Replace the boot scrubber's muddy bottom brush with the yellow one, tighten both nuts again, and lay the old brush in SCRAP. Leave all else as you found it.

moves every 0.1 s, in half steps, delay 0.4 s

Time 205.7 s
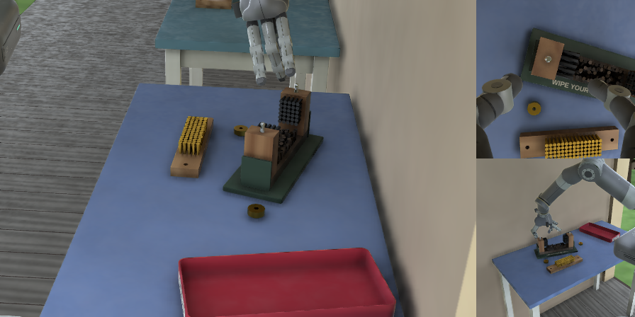C527 R530636621533593485480491402075t500450676i530623658m500548678r470618663e428513619

Rr500506495
R502502499r500505496
R505514497r500504496
R509528496
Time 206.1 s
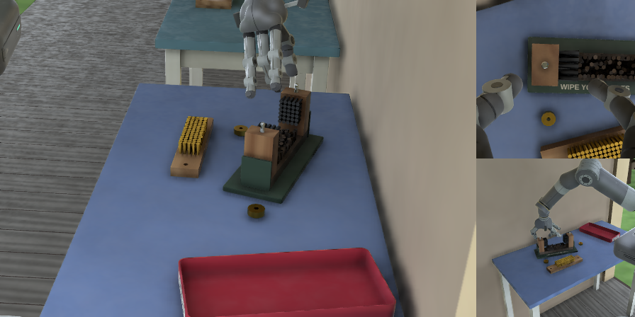C527 R531640621535592484463498407075t500450676i530623658m500548678r470616664e428517623

R514536492
R516540492499498498500
R514536492e524522496
R511528495500500500500
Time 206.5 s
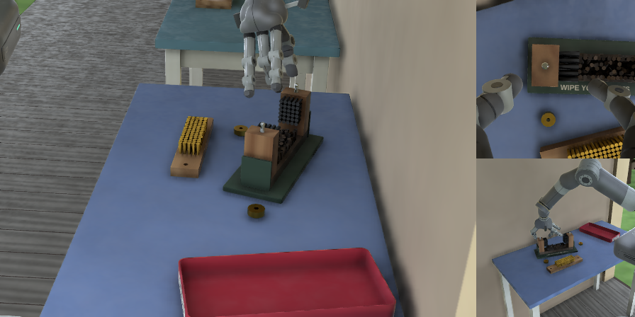C527 R531641621536592484463498407075t500450676i530623658m500548678r470623659e429518623

R509524496
R507522496
R503512497
hold
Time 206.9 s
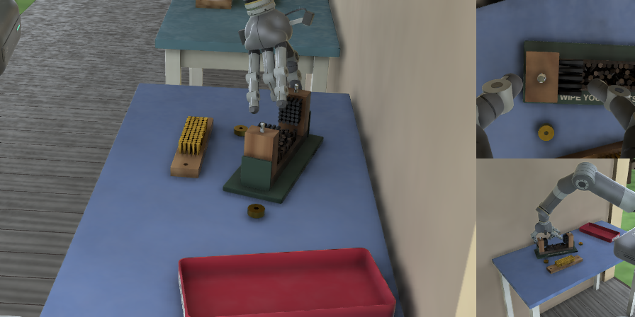C527 R535650619536592484464498407075t500450676i530623658m500548678r470624657e434523623

R500500500
hold
Rt500504500m500496500
Rt500512500m500488500
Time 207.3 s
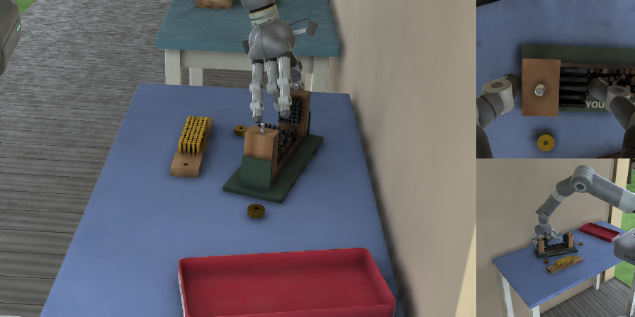C527 R536654618536592484464497407075t500450676i530623658m500548678r470624657e436526623

Rt500512500m500488500
Rt500507500m500494500
Rt500503499i500500499m500494498r500498502
Rt500510498i500497503m500482496r500494505
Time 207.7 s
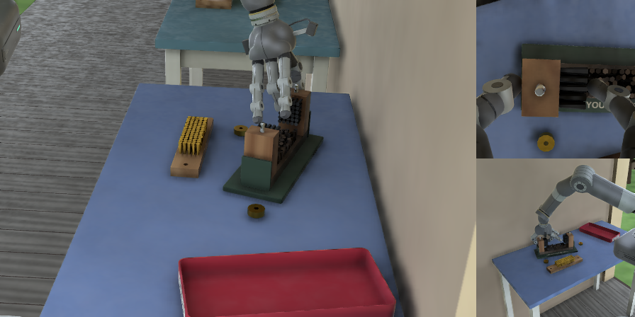C527 R536654619536592484464498407072t500451676i530623658m500546678r470624657e437526623

Rt500518496i500494505m500471492r500493506
Rt500518496i500492506r500492506
R500494500t500522495i500492506m500470491r500492506
R500476500i500492506r500492506
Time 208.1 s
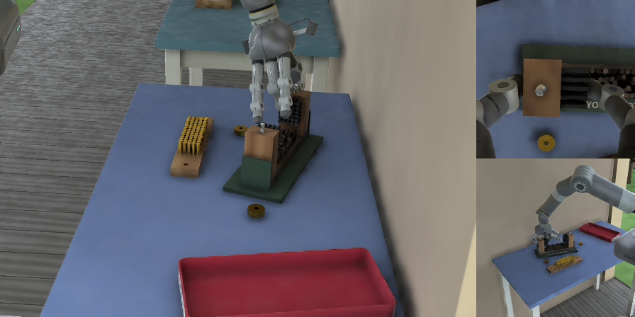C527 R536654619536592484464498407061t500456676i530621660m500541678r470623658e436526623

R500456500i500492505r500492505
R500436500t500521495r500492505
R500426500i500497502r500492505
R500424500i500495503r500492505
